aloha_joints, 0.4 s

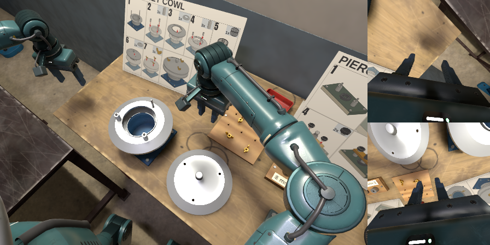R joints 106 27 -104 80 106 -86 66, 528 -130 138, -1 1 -100, 26 97 0, 31. L joints 116 52 -122 85 -73 82 -143, 508 342 119, -1 0 -100, -17 99 0, 68. Torso joints 370. Base. Camera 205 -221 690, 43 23 -87, 38 -92 -5
[2.030, 0.909, -2.122, 1.492, -1.276, 1.427, -2.491, 0.62, 1.856, 0.467, -1.818, 1.394, 1.851, -1.504, 1.150, 0.28, 0.370, 0.000, 0.000, 0.000]

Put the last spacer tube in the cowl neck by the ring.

[2.032, 0.909, -2.122, 1.491, -1.275, 1.430, -2.492, 0.62, 1.749, 0.477, -1.854, 1.101, 1.808, -1.467, 0.854, 0.28, 0.369, 0.000, 0.000, 0.000]
